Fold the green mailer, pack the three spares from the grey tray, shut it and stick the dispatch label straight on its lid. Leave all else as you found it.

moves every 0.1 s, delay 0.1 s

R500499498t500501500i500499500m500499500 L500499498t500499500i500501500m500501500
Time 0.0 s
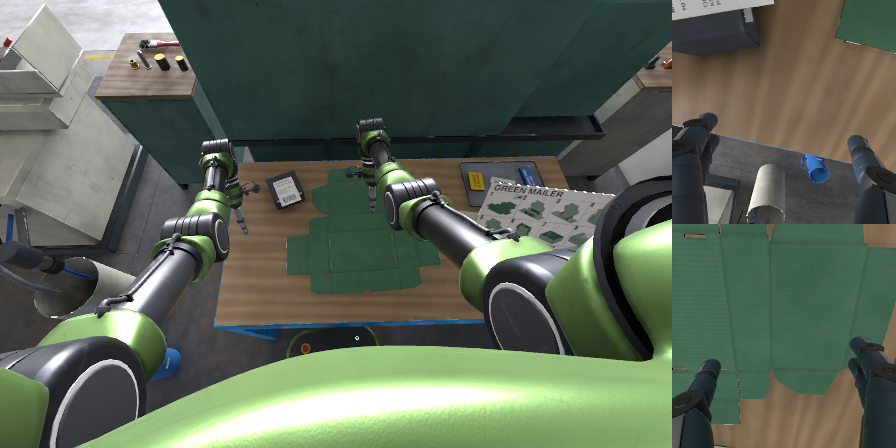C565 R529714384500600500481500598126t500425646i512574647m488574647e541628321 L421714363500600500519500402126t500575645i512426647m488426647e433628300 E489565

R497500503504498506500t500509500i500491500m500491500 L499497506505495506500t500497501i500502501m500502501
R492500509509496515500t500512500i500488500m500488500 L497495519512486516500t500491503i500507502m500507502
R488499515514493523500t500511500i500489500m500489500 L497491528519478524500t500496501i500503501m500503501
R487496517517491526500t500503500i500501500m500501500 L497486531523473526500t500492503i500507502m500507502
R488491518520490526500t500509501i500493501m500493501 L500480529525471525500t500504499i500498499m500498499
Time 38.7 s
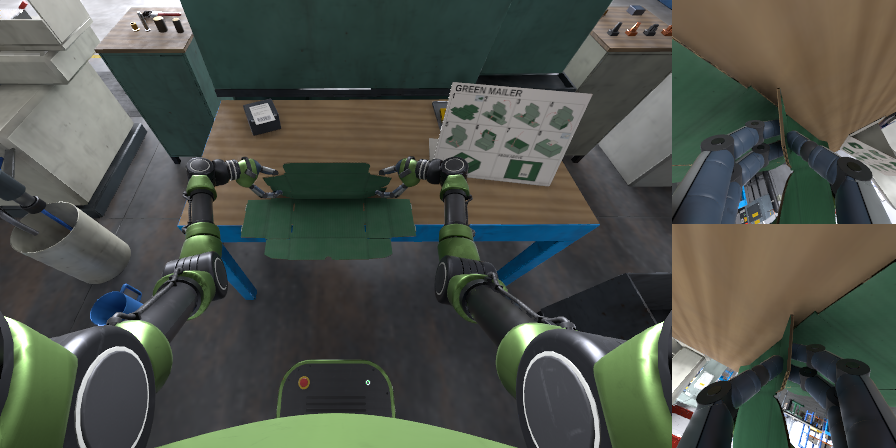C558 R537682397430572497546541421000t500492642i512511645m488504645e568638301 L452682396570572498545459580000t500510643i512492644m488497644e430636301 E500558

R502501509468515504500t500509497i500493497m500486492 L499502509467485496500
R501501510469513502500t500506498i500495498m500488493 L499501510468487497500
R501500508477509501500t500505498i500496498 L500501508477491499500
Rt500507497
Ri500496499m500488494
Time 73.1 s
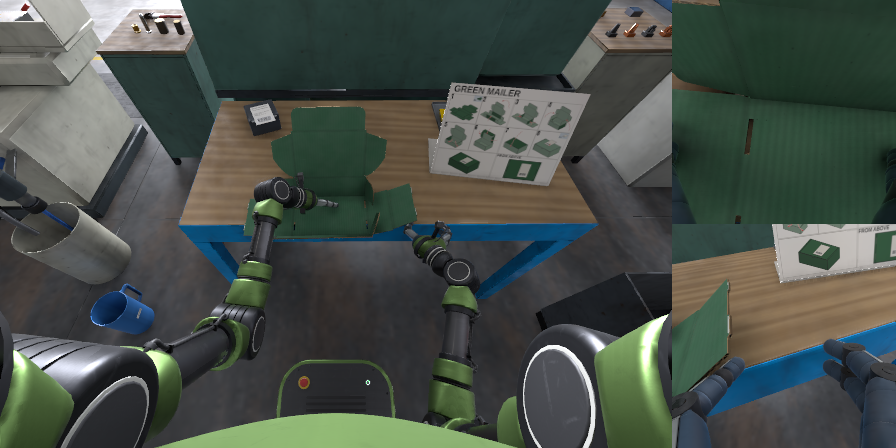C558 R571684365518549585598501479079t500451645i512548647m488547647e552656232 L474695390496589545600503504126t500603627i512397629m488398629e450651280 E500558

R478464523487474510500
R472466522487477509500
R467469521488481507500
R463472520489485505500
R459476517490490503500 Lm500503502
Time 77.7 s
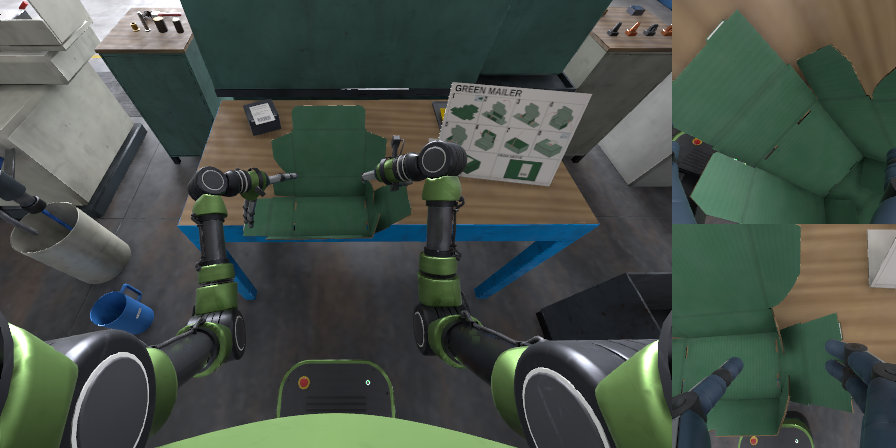C558 R532649380495586551600503505083t500449646i512549646m488549647e556650280 L451675380531593520566464566126t500603627i512398629m488398629e440651275 E500558

R457511502494501497500 L471507501479481476500
R463518501495501497500 L475510502478483476500
R469526499497501497500 L478511503478484476500
R475534498498501497500 L484513505476486476500
R477537498498500497500 L490514506475487476500
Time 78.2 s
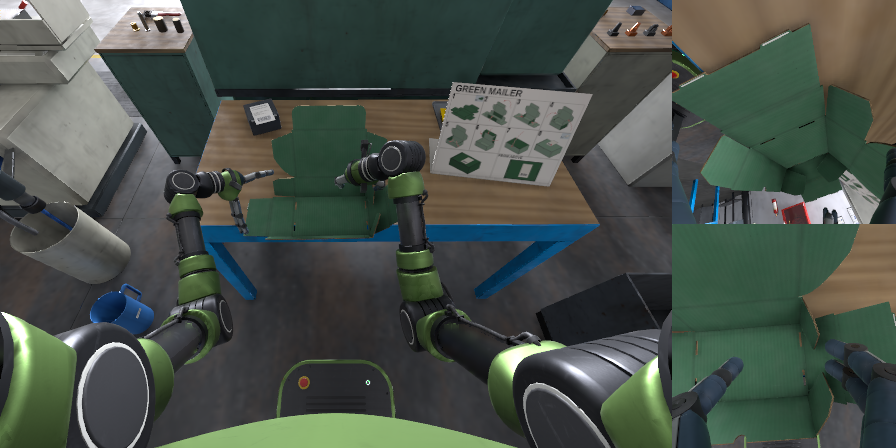C558 R516657380500590545600498503083t500449646i512549646m488549647e550649282 L440679380560580504533470590126t500603627i512398629m488398629e433648281 E500558

R478538499498500497500 L495515507474489476500
R479536499499500497500 L497515507475490478500
R486526499 L498511505482493484500
R493513498500500499500 L499505502490496492500
R498504498
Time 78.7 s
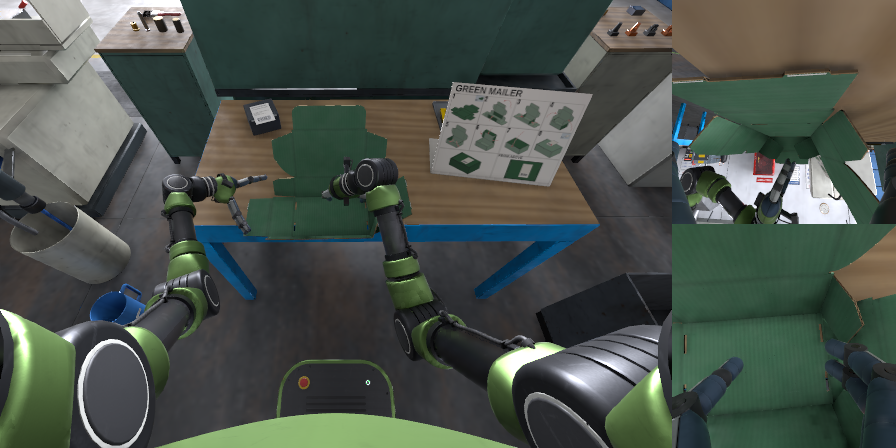C558 R509670380504590542600494503083t500449646i512549646m488549647e547650279 L439684383581558492515494599126t500603627i512398629m488398629e426641291 E500558

hold
hold
hold
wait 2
R502498498 L502499500
R503498498
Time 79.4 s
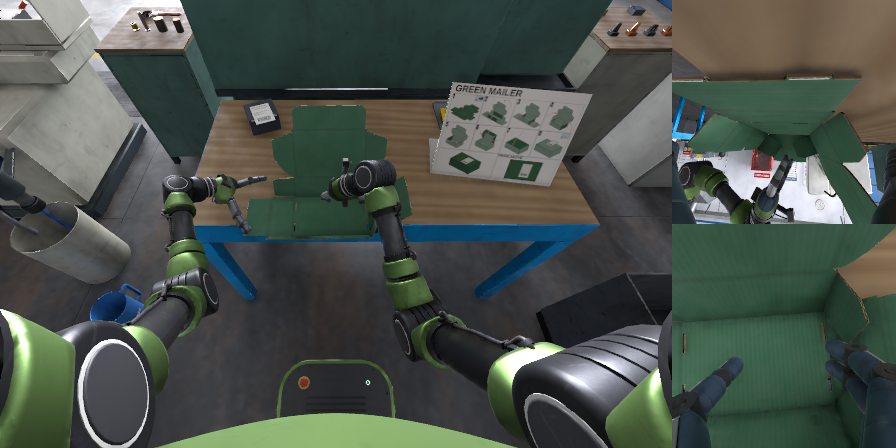C558 R508672380504590542600494503083t500449646i512549646m488549647e547650279 L438684383582556491513497599126t500603627i512398629m488398629e425641292 E500558

hold
hold
hold
R500515499 L500499501
R500531499 L500499503
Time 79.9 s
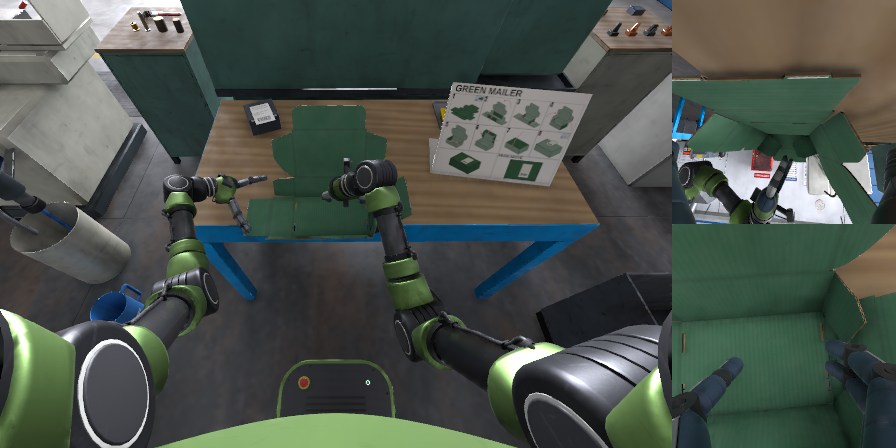C558 R508671380504590542600494503083t500449646i512549646m488549647e547650279 L439684383582556491513497599126t500603627i512398629m488398629e425641292 E500558

R499544499 L499499505
R499546500 L500499505
R500540500 L500499504
R501532499 L501499502i500501500
R501523499 L507499500500502500500t500499500
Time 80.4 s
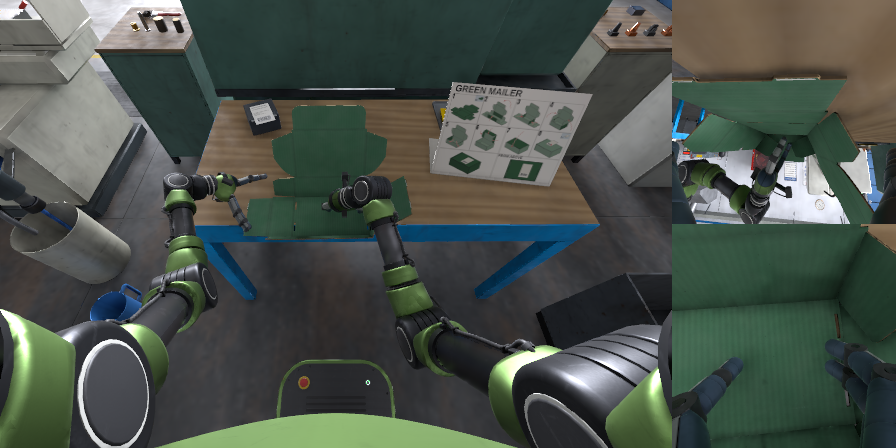C558 R508687380504591542600494503083t500449646i512549646m488549647e548651275 L438684385582556491513497599126t500603627i512398629m488398629e425639294 E500558

R501517498 L515498498500503499500t500500499
R502517498 L524499496501505499500t500500499i500498499
R502517498 L529499493501506499500t500502498
Rm500499501 L527500483501505498500
L520500472501504498500t500504497
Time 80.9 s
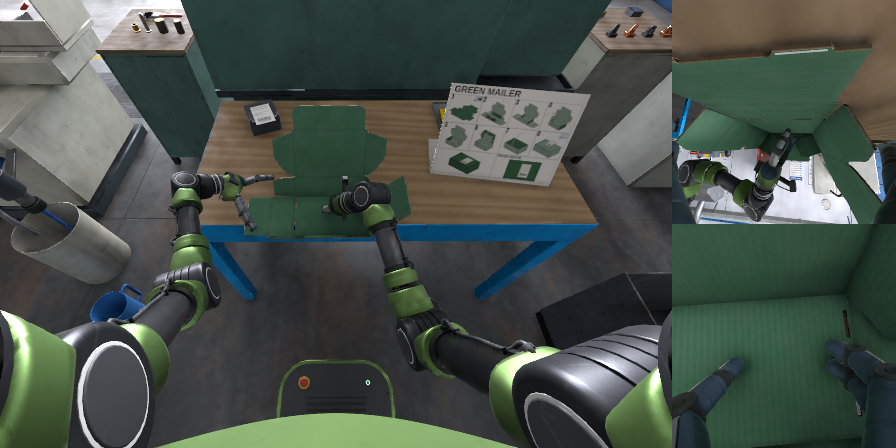C558 R507690382503590544600495503082t500450645i512549646m488551646e548652276 L443684386582556488517496598126t500599629i512398629m488398629e427640296 E500558

L515501463501502497500
Rm500498501 L514501461501501497500t500503498
Rt500498500 L522502468499495494500
Rt500497501m500497502 L527501482499490492500
L525501502499488492500t500499501
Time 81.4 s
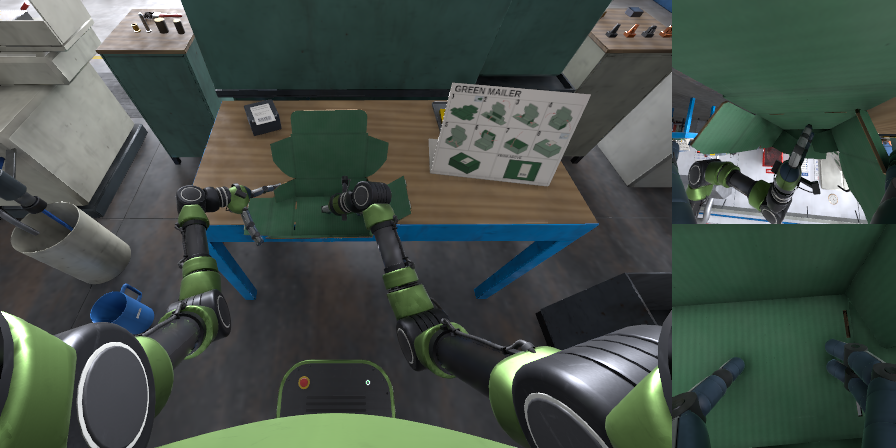C558 R507690382503590544600495503082t500451645i512549646m488551646e548651276 L452684373584553488519493598126t500605625i512397629m488398629e433648283 E500558

L519500521500491494500t500498501
L513500535500493497500
L511501540500495498500t500497501i500502501m500502501
Rt500497500m500497502 L513503535500498499500t500499501i500503502m500503503
Rt500496500 L513502524501502500500t500502498i500501500m500502501
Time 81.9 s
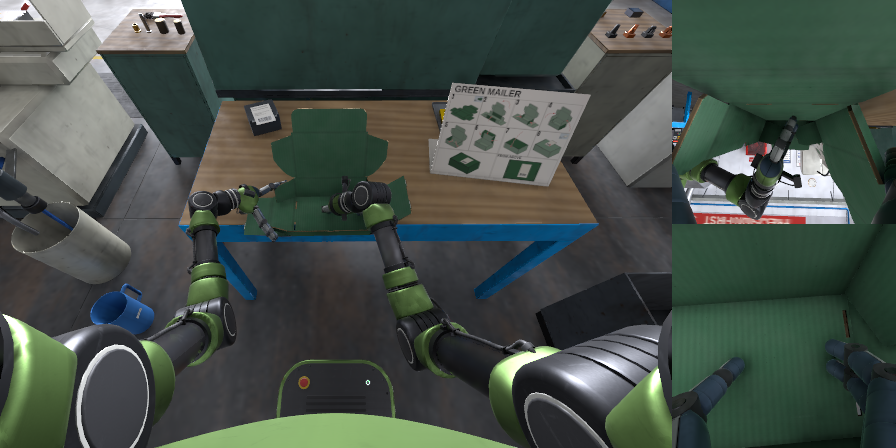C558 R508689382503590544600495503082t500451646i512549646m488551646e548652277 L459684380589546498506493600126t500601629i512397628m488397628e435649283 E500558

L513501504501507500500t500504497i500499499
Rm500497502 L513500486501508499500
L514501475501503497500t500503498m500499499
L515501473501495495500t500500499i500505503m500501500
Rt500496501 L514500483501490494500t500499500i500508505
